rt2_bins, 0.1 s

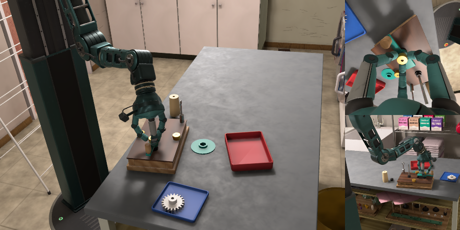R 520 -60 94, 0 0 -100, -84 54 0, 25, tips 0 -21 152, 18 11 152, -18 11 153. Base. Camera 1242 -671 747, -61 60 -52, 73 68 -7

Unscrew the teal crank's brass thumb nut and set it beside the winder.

0 127 128 128 129 128 88 206 128 127 127 128 128 128 127 129 127 128 128 128
